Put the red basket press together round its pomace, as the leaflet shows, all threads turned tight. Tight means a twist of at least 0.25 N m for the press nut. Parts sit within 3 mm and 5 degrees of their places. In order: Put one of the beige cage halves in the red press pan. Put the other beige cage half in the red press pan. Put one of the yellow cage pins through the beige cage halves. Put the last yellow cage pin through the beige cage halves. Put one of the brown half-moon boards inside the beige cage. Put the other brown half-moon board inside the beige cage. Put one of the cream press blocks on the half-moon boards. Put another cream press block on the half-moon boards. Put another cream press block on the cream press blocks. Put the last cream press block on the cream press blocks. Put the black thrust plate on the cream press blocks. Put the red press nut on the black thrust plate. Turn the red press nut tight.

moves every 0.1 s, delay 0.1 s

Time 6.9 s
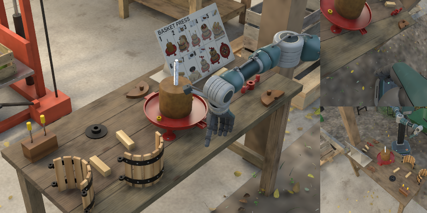C537 R540757548486595472540531586096t515488623i521606624m504606625r487607622l472604602e602699588

R504496499501507499500
R503497500501505499500
R503499500
R502498499500501500500
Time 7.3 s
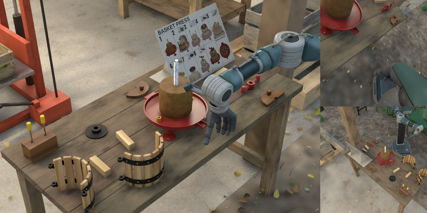C537 R541756548485596475549529582096t515488623i521606624m504606625r487607622l472604602e602698586

hold
hold
R502500499
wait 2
B503502499
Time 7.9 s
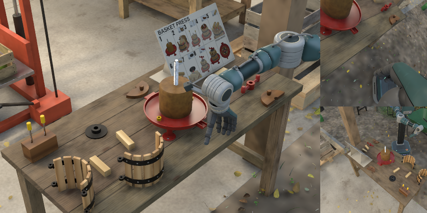C537 R541756548485596475550529582096t515488623i521606624m504606625r487607622l472604602e602698586

B508505497
B514508495
B519511493
B524514491
